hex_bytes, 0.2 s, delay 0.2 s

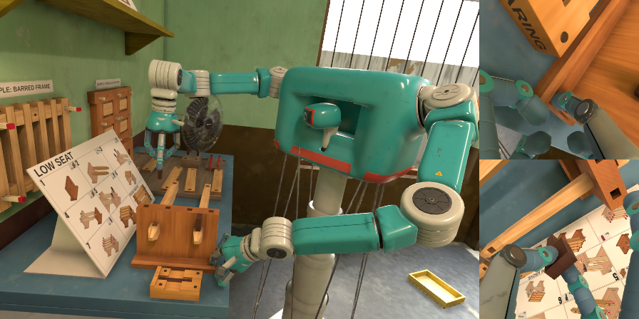R -190 243 717, -4 100 1, -98 -4 -21, 6, tips 0 -10 122, 75 0 122, 0 9 122, -76 0 121. L -17 475 595, -61 68 41, -79 -52 -32, 6, tips 0 0 123, 19 0 91, 0 -19 91, -19 0 91. Base. Camera 505, 3 31 95, 99 -10 0

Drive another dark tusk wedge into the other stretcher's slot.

A357F385784B8948E6FFF800800800800800800800800800800800800804802802800800800F65800800800800800800800800800800800800800800800
